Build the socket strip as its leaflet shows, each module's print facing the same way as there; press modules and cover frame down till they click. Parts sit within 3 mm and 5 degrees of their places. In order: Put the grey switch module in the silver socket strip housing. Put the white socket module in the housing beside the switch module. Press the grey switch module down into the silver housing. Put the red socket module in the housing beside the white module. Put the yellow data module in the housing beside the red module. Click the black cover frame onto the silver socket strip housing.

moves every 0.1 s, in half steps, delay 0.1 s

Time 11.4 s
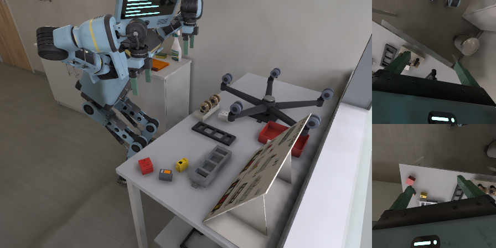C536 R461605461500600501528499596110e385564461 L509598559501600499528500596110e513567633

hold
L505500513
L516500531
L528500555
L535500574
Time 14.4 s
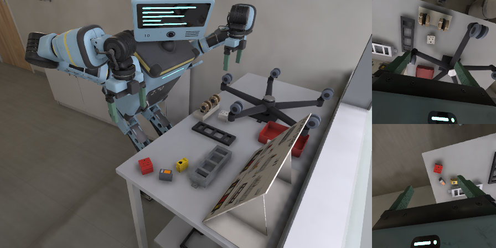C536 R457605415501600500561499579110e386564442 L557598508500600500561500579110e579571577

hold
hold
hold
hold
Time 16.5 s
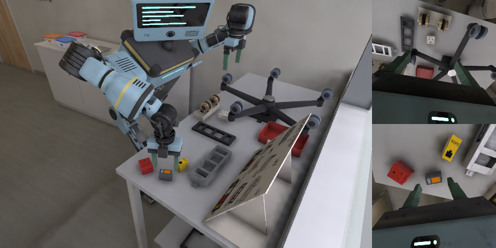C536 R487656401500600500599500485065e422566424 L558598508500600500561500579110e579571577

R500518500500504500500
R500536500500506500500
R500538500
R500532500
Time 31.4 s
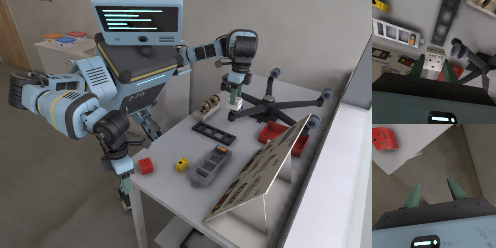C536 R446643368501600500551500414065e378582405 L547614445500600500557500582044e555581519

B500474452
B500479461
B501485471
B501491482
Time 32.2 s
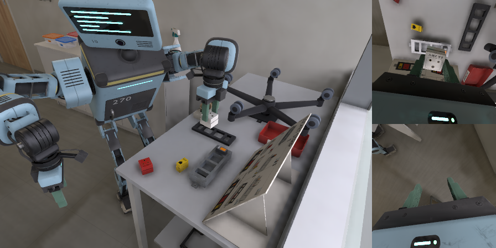C536 R415643361500600500539500408065e353582407 L526614423500600500568500574044e543581495

hold
L508528498500498500500
L520558497500494500500
L530586495500492500500
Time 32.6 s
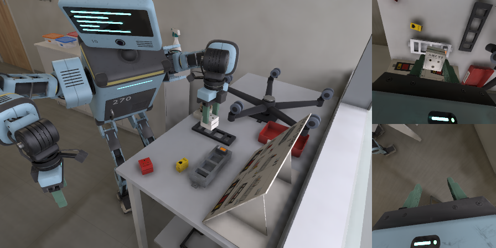C536 R414643360500600500539500408065e353582407 L528620423500600500566500575044e545585495

L533602492500492500500
L531608492500492502500
L530600495499492502500
L518576498498494500500
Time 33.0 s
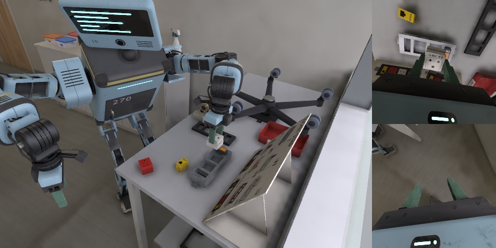C536 R414643360500600500539500408065e353582407 L535643421499600500561501579044e550596496

L508548500
L502522500e502500500
Le498494499
hold
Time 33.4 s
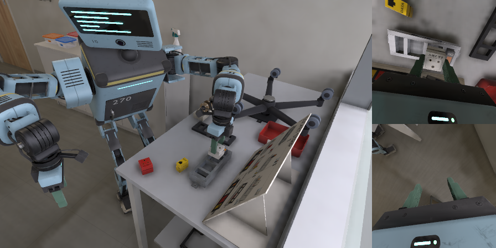C536 R414643360500600500538500408065e353582407 L536650420499600500560501580044e551599497

hold
hold
hold
L500510500
L500520500
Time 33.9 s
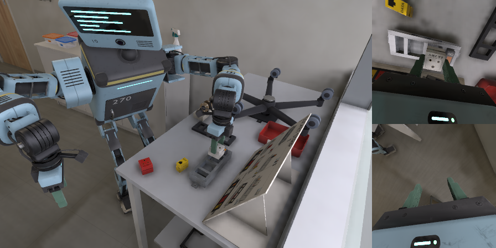C536 R414643360500600500538500408065e353582407 L536650420499600500561501580044e551599496

L500522500
L500518500
L500518500
L500520500
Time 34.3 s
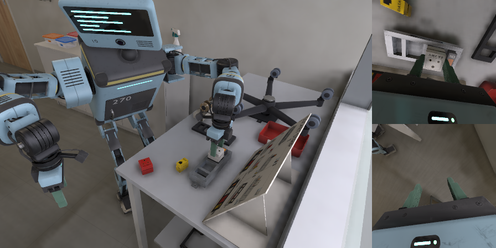C536 R414643360500600500539500408065e353582407 L536654420499600500561501580044e552601496

L500520500
L500520500
L500524500
L500526500
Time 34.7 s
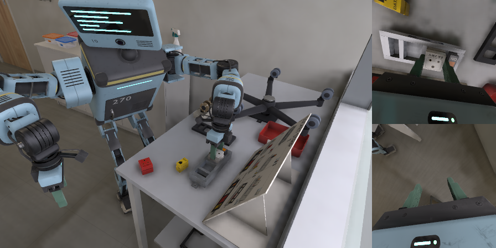C536 R414643360500600500539500408065e353582407 L536658420499600499560501580044e552603496

L498528500
L500532500
L500526500
hold
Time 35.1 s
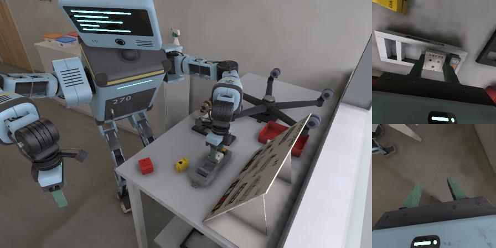C536 R414643361500600500539500408065e353582407 L536660420499600499560501580044e552604496

L500514500
L500506500
hold
hold
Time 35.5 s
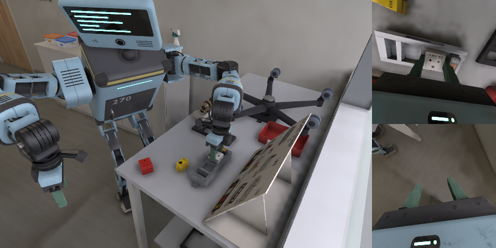C536 R414643360500600500538500408065e353582407 L536660420499600499560501580044e552604496

L500500500
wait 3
L500500500500500500510
L500502500500500500505
L500504502
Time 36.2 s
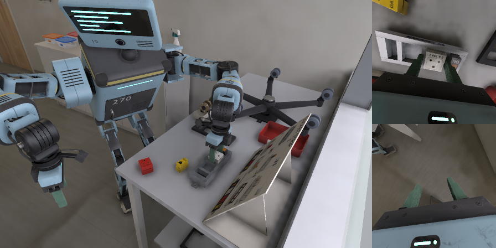C536 R414643360500600500538500408065e353582407 L536660420499600499561501580051e552604496

L503504503
L500500502
L500494500
L500488500
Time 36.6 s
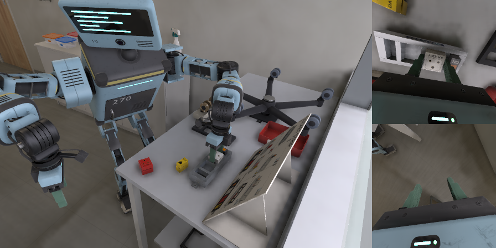C536 R414643360500600500538500408065e353582407 L536660420499600499560501580049e552604497

L500482500
L500478500
L487470499502490500500
L468466496502480500516
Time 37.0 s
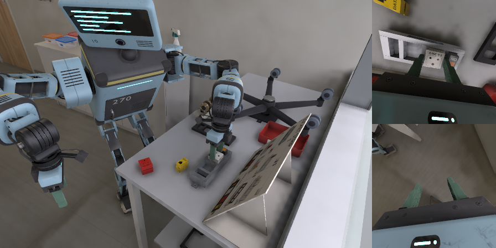C536 R414643360500600500539500408065e353582407 L535655420499600500558501582049e551602496

L436474491500468500500
R500500500 L406488488500456500500
L389498485502450500500
L383500484502448500500
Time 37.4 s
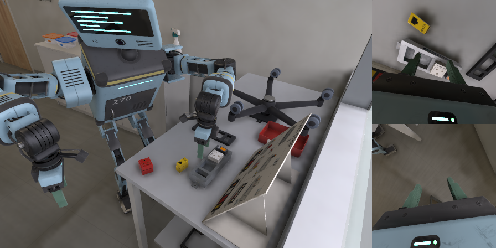C536 R414643360500600500539500408065e353582407 L516652418499600500530500595065e545599490

Re500500500 L379500485500446498500e445484454
L379500485500446500500e439484453
L380500483500446500500
L382500482500446500500
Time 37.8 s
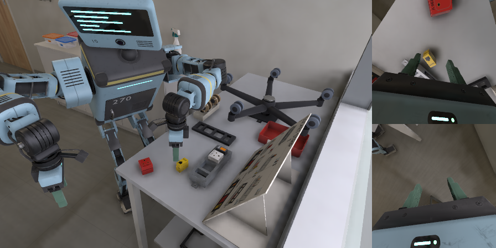C536 R414643360500600500538500408065e353582407 L489652414500600500490500599065e531596479

L389502485500450500500
L402504487500456500500
L430514493500468500500
L462524495500482500500
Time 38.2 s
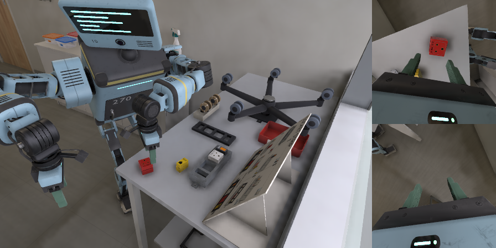C536 R414643360500600500538500408065e353582407 L468653412500600500459500591065e517596472

L485518498
L496506499
hold
hold
hold
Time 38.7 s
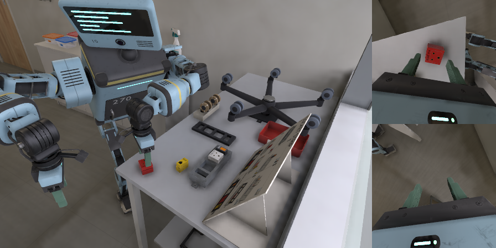C536 R414643360500600500539500408065e353582407 L466656411500600500456500590065e515597471

L500518500
L500534502
L500534502
L500526500
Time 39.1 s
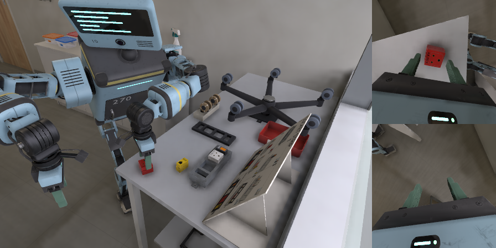C536 R414643360500600500539500408065e353582407 L466661412500600500456500590065e516600470

L498516500
L498510500
L500504500
hold
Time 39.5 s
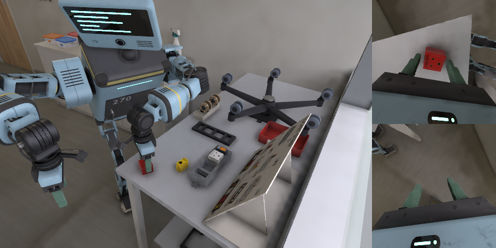C536 R414643360500600500538500408065e353582407 L466664412500600500456500590065e516602470

hold
L500500500498500500460
L500500500498500500460
L500500500500500500460
L500500500502500500460
